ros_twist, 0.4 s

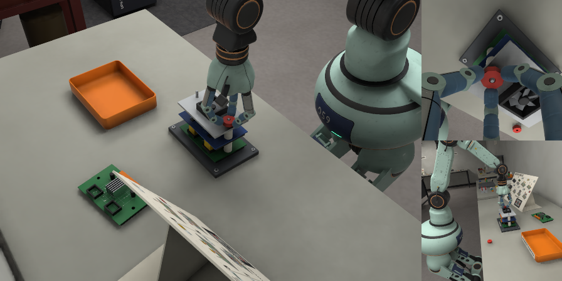R 390 43 119, 1 0 -100, 32 -95 0, 23, tips 0 -19 146, 17 11 146, -17 9 146. Base. Camera 751 629 732, -34 -63 -70, -88 48 0

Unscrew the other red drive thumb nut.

twist: {linear: {x: 0.001, y: 0.000, z: 0.000}, angular: {x: -0.02, y: 0.00, z: 2.07}}
gripper: {position: 0.008}
thumb: {thumb_x: 0.000, thumb_y: 0.003, thumb_z: 0.000}
index: {index_x: -0.006, index_y: -0.004, index_z: -0.002}
middle: {middle_x: 0.003, middle_y: -0.002, middle_z: -0.003}
cmd_vel: {linear: {x: 0.000, y: 0.000}, angular: {z: 0.000}}
